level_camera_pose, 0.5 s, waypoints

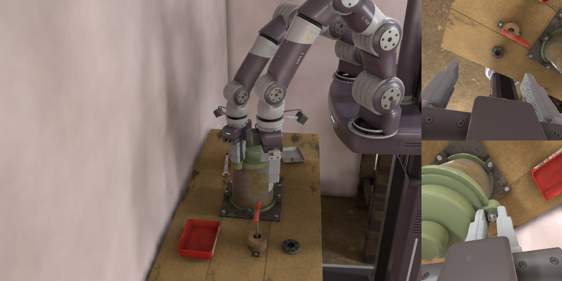R 54 762 1260, 0 100 0, -62 0 -79, 18. L 127 655 1023, 1 100 0, -9 0 100, 94. Base. Camera 1728, -2 48 87, 100 5 0
R514690565500600500438500421018 L532664506501600500491500600094 B500500500

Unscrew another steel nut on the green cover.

R514691565500600500402500520018
